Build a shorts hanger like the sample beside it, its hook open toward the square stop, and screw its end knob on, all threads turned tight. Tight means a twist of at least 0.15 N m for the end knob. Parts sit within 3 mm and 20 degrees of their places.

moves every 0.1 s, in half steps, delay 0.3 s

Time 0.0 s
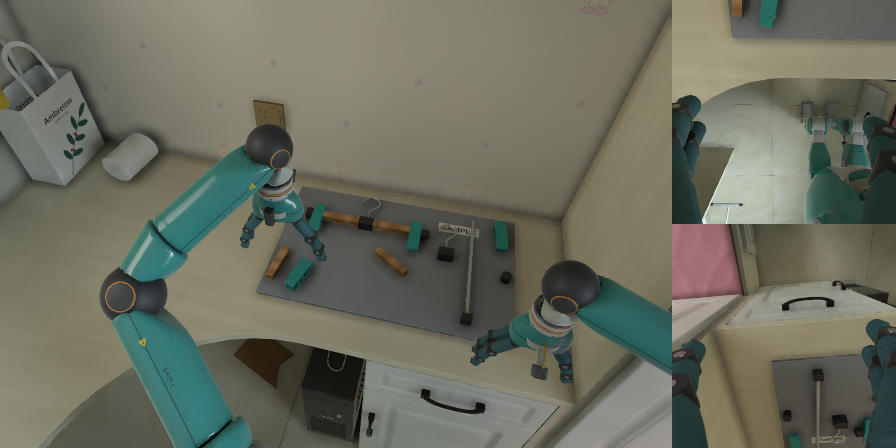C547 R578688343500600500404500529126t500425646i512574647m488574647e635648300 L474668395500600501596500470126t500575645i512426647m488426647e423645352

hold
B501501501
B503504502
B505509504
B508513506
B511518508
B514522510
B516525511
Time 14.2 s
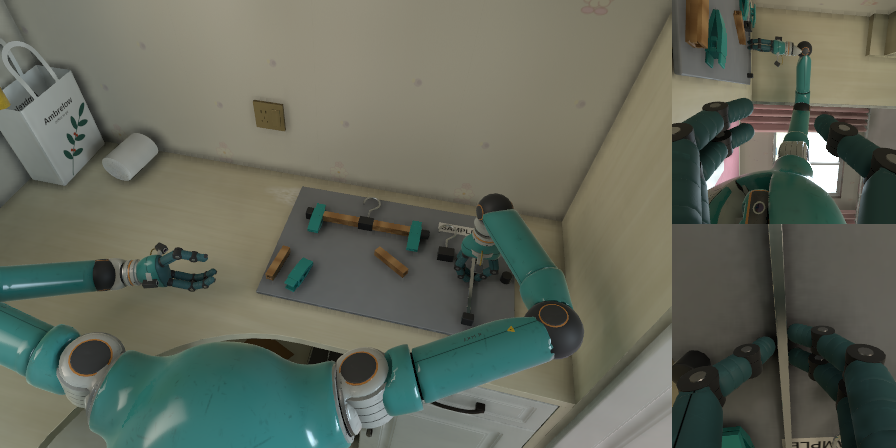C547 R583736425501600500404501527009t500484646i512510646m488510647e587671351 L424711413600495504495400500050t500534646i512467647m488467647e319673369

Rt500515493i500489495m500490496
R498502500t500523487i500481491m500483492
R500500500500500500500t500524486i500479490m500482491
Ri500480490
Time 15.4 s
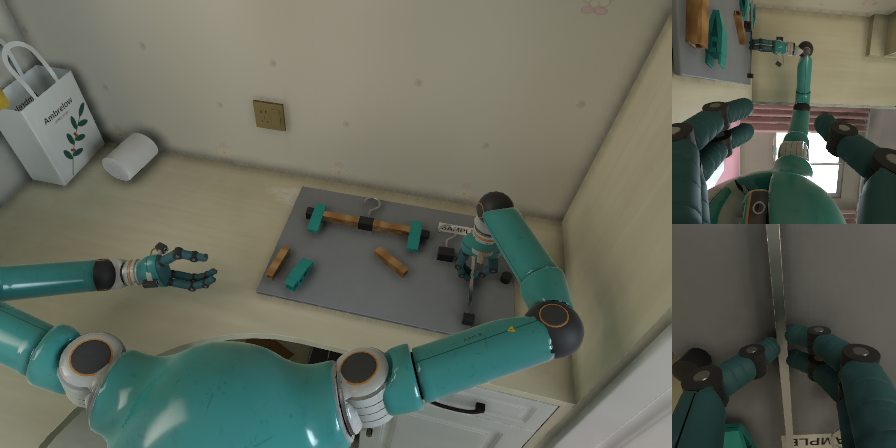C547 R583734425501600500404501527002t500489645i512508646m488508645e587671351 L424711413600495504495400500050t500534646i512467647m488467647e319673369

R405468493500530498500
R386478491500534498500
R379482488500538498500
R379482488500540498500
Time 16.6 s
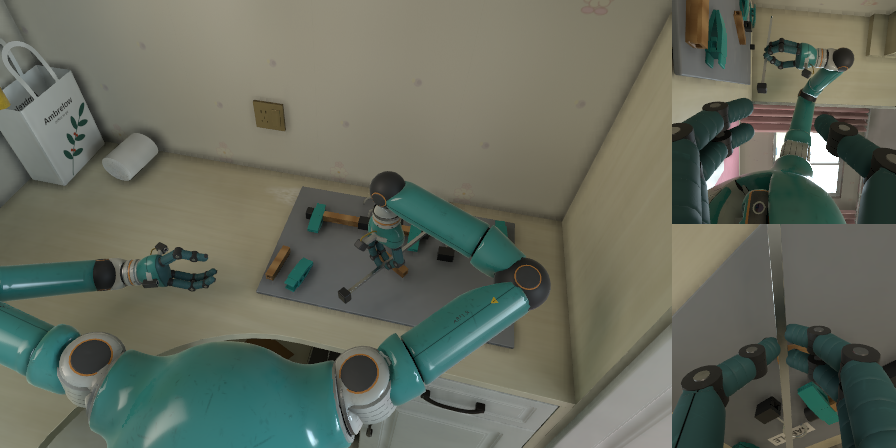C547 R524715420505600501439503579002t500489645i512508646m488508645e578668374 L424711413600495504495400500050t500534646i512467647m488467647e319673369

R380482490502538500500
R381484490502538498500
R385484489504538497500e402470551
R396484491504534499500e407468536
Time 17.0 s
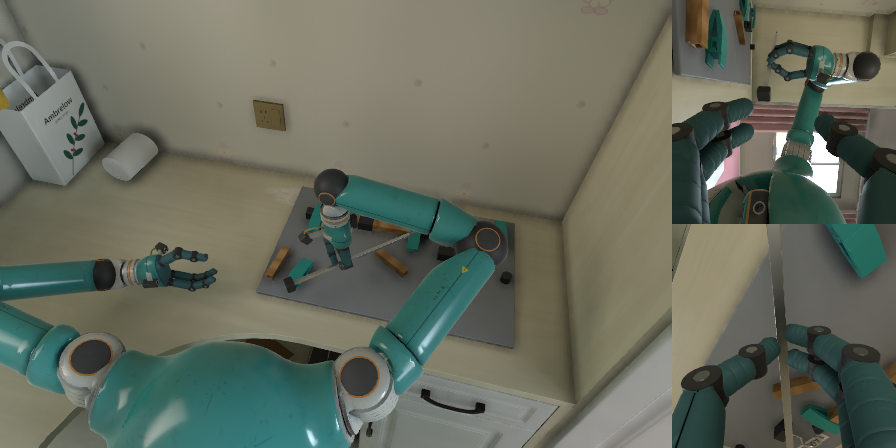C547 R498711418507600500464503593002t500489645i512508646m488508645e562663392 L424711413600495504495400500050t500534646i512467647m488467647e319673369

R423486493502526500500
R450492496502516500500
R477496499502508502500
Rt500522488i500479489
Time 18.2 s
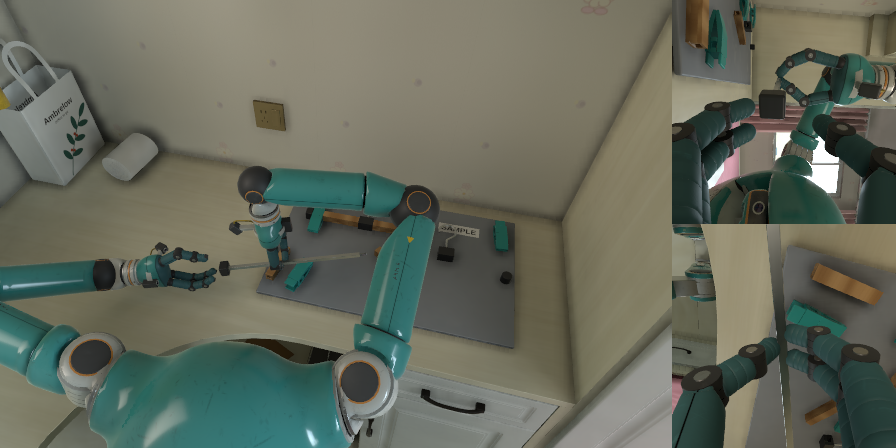C547 R466707416508600500498500600002t500489645i512508646m488508645e535656405 L424711413600495504495400500044t500531646i512470647m488470647e318673369

R471500500500500502500 Lt500495500i500505500m500505500
R482500500 Lt500495500i500505500m500505500
R492498500 Lt500495500i500505500m500505500
Lt500495500i500505500m500505500
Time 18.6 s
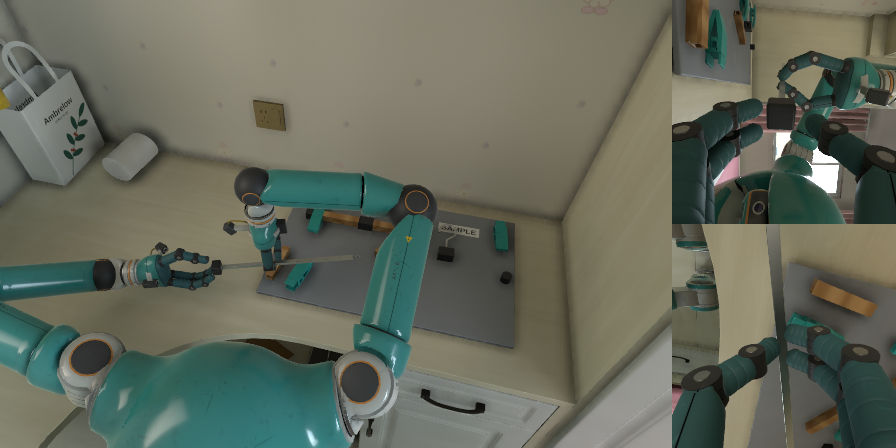C547 R462706415504600502498498600002t500489645i512508646m488508645e533656406 L424711413600495504495400500033t500525646i512476647m488476647e318673369

Lt500499500i500501500m500502500
Lt500490496i500507497m500507497
R498500500t500517492i500484492m500487494 Lt500481492i500514495m500514495
R496502501t500506498i500494498m500495499 Lt500474487i500520492m500519492
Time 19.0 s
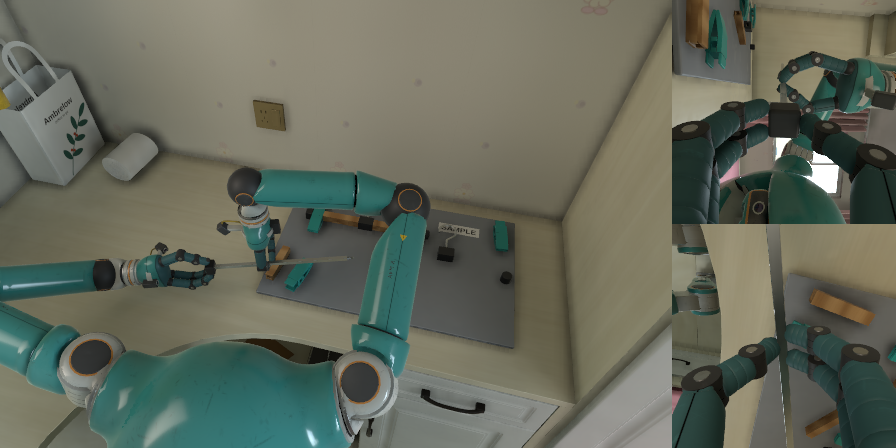C547 R459706415504600502498498600002t500489645i512508646m488508645e531656406 L424711413600495504495400500023t500521646i512480647m488481647e318673369

R496500499t500499500i500501500m500501500 Lt500475488
R496498499t500498500i500502500m500502500 Lm500520492
R498492498t500497499i500503499m500503499
R500472500t500497499i500504499m500504499
R502456502500498500500t500488500i500514500m500512501
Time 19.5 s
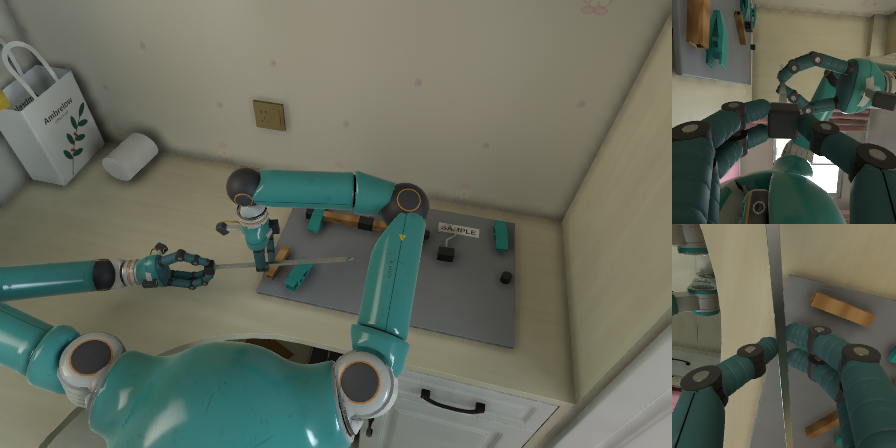C547 R459706415504600502498498600005t500487646i512509647m488509646e530656406 L424711413600495504495400500020t500518645i512481646m488482646e318673369

R511460504500496500500t500481500i500521500m500520501
R526476505500490500500t500483500i500520500m500519501
R558484515500482500500i500513500m500513500e552500483
R590488522498474500500t500496500m500507500e579512476
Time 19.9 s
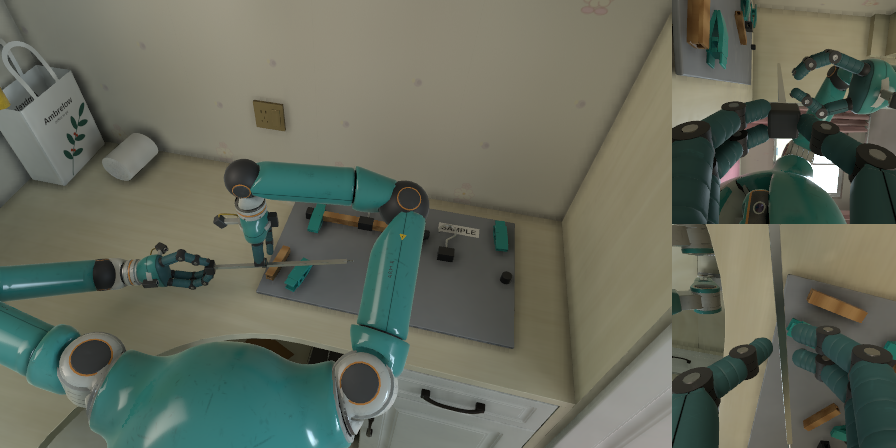C547 R459700415503600502497498600021t500479645i512517646m488517646e530653406 L424711413600496504496400500020t500519645i512482646m488482646e318673369

R614494528498470500500e593520466
R623500532498468498500
R625500533498468498500
R625500533498468500500
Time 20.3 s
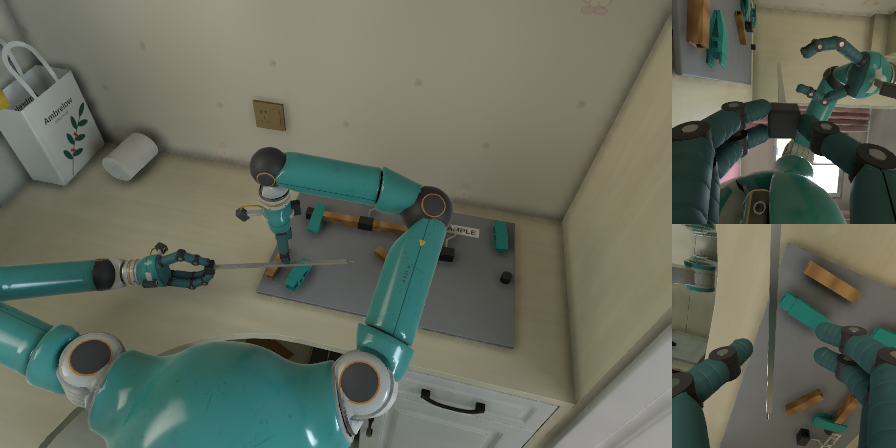C547 R473697418502600502482498598050t500466645i512533646m488533646e540654402 L424711413600496504496400500020t500519645i512482646m488482646e318673369

R625504531498466500500
R623508530500466498500e566520443
R621518530500468498500e558516443
R621526532500468500500 L500500500502500498500
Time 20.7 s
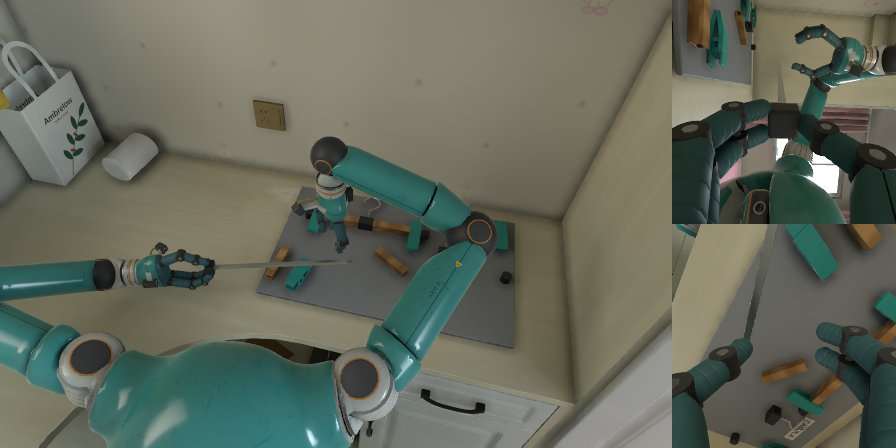C547 R500697425502600501459499591051t500465645i512534646m488534646e560660392 L424711413600496504496400500020t500519645i512482646m488482646e318673369

R621532532498466500500 L500500500
R621534532500466500500
R619534531500468500500
R621532530500468498500
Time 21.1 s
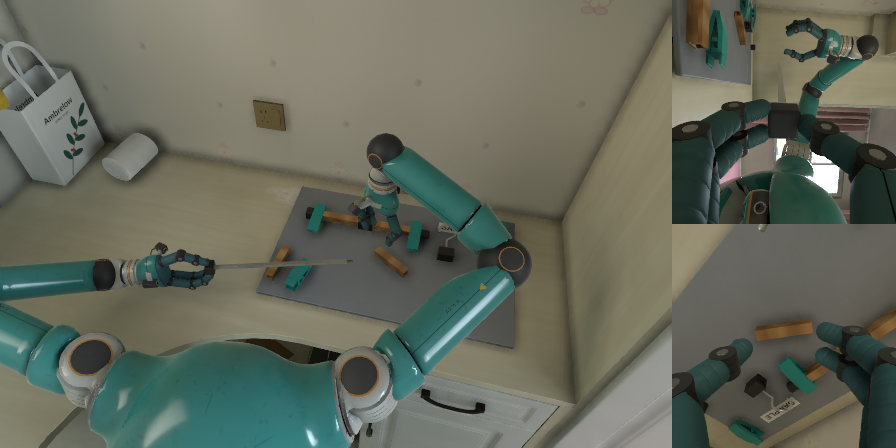C547 R527701431501600501439500579051t500465645i512534646m488534646e573665380 L424711413600495504495400499020t500519645i512482646m488482646e319673369

R621532530500466498500
R619534531500466500500e511510483
R619534533500466500500e505506493
R621534532500466500500
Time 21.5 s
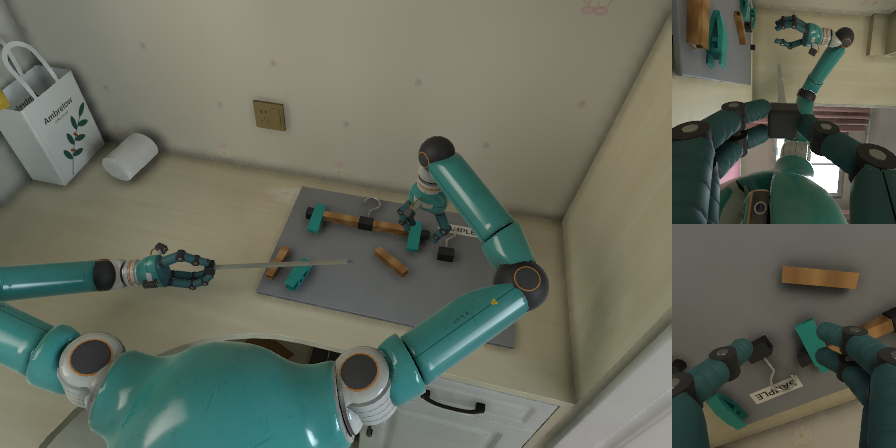C547 R553709438501600500422501562051t500465645i512534646m488534646e579670372 L424711413600495504495400500020t500519645i512482646m488482646e319673369

R621534532500466500500
R619534531502468500500
R606530529502470500500
R592526528502474498500
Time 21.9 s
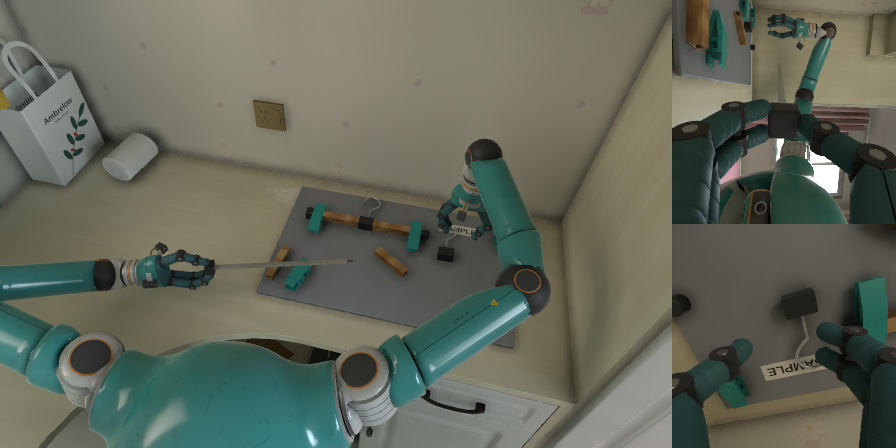C547 R579716444500600499409500542051t500465645i512534646m488534646e581672371 L424711413600495504495400500020t500519645i512482646m488482646e319673369

R574522523500478498500
R557516517500484498500
R533510512502490498500
hold
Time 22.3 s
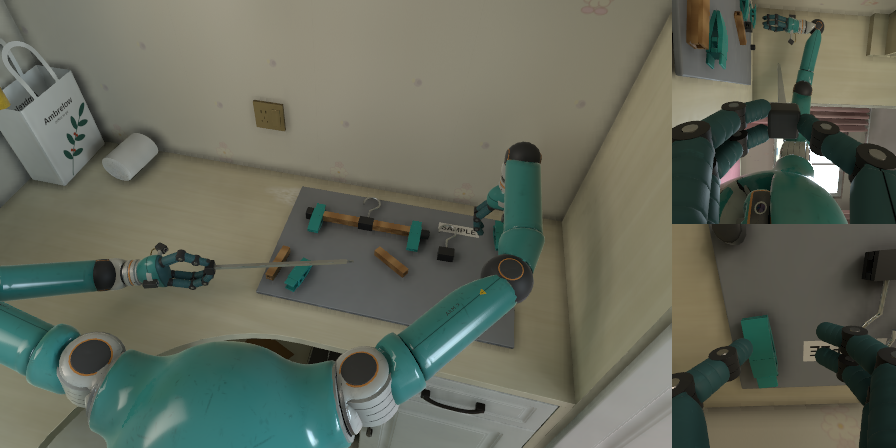C547 R602722449500600500403500522051t500465645i512534646m488534646e577676379 L424711413600495504495400500020t500519645i512482646m488482646e319673369

R501500504500498500500
hold
hold
hold
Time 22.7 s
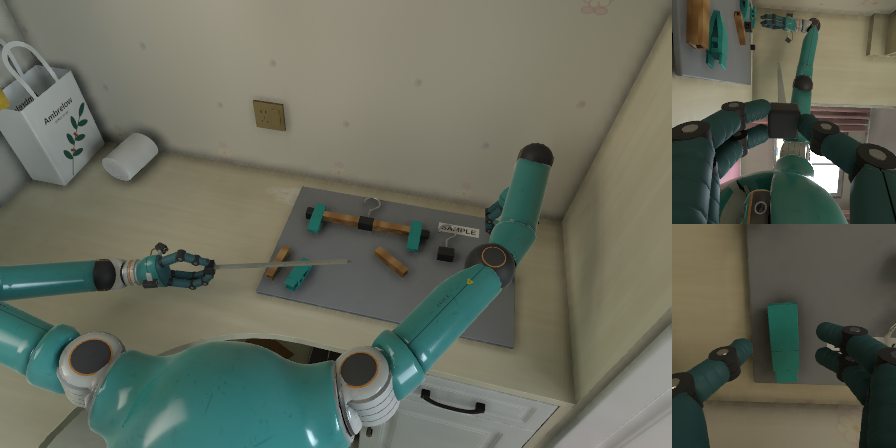C547 R608724451500600500401500516051t500465645i512534646m488534646e571677387 L424711413600495504495400500020t500519645i512482646m488482646e319673369

R500510500t500505500i500495500m500495500
R500522500
R500538500m500495500
R500548498t500505500i500496500m500495500
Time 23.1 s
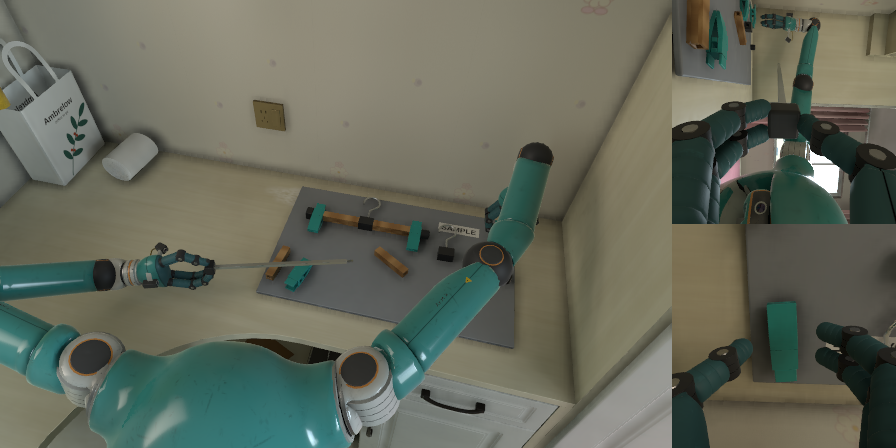C547 R608724451500600500401500516051t500466645i512534646m488534646e570677388 L424711413600495504495400500020t500519645i512482646m488482646e319673369

R502542498502500498500t500505500i500496500m500495500
R502528500t500505500i500496500m500495500
R500514500t500505500i500496500m500495500
Rt500504500i500496500m500495500
